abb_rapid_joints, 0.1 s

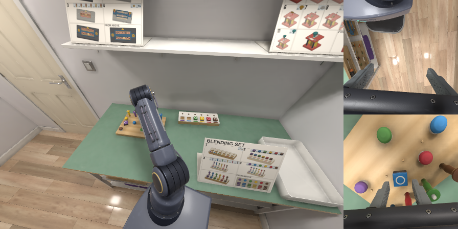R joints 31 51 -30 65 12 52 61, 432 -607 881, 0 -1 -100, 91 -42 1, 46. L joints -7 -8 7 127 -20 67 23, 278 208 1109, 0 0 -100, 0 100 0, 110. Torso joints 590. Base. Head -67 46. Camera 4 -76 1606, 27 -64 -72, -92 -39 0
T_ROB_R: MoveAbsJ [31.5,51.1,-30.0,65.0,12.3,52.4,60.6], vmax, fine, tool0;
T_ROB_R: g_MoveTo 45.8;
T_ROB_L: MoveAbsJ [-7.3,-8.2,6.9,127.4,-20.0,67.2,22.9], vmax, fine, tool0;
T_ROB_L: g_MoveTo 110.0;
Set_torso [590.3];
Set_base [0.0,0.0,0.0];
Set_head [-67.1,45.7];

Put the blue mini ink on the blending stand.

T_ROB_R: MoveAbsJ [31.5,51.3,-30.0,64.8,12.3,52.6,60.7], vmax, fine, tool0;
T_ROB_L: MoveAbsJ [-7.3,-8.2,6.9,127.3,-20.0,67.2,22.9], vmax, fine, tool0;
Set_head [-67.0,45.7];
